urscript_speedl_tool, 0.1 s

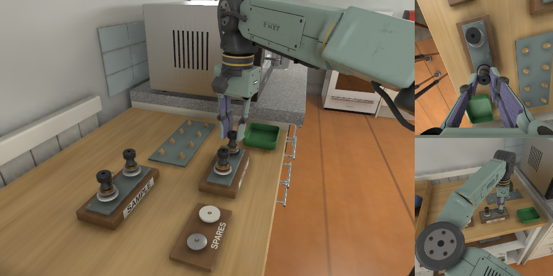R 62 276 546, 0 100 0, -85 0 53, 24. Camera 369, 0 48 88, 100 -1 0

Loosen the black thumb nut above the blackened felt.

speedl(in_tool([0.000, -0.001, 0.000, 0.04, 0.04, -2.07]), a=5)
rq_move(213)
